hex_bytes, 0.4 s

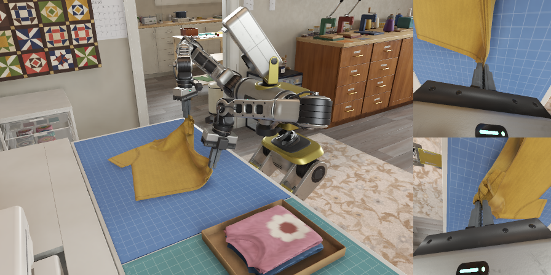R -100 473 1269, -1 100 -4, -55 -4 -83, 4. L 2 548 968, -26 96 -7, 92 27 27, 3. Base. Camera 1395, -1 42 91, 100 3 0

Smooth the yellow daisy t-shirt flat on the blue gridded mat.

86E7907D78807D58ADF337FD83F7FE7E77F7804FFF800800800
